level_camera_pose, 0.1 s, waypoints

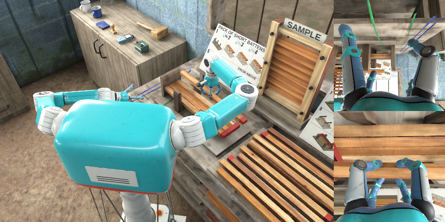R 170 1094 1202, 0 100 0, 14 0 99, 41, tips 0 -29 122, 28 0 122, 0 26 121, -25 0 121. L -252 1161 1240, 61 64 47, -79 54 29, 100, tips 0 57 123, 90 0 114, 0 -57 123, -90 0 114. Base. Camera 2093, -4 71 70, 100 6 0
R543774550500600500514500599041t500500500i500500500m500500500r500500500 L437790560561564547421554529100t500500500i500500500m500500500r500500500 B500500500

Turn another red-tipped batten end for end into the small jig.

R540778554500600501517499599027t500509497i484504494m498486495r513504495 L437790560561563547421554530100i504500496r496500497
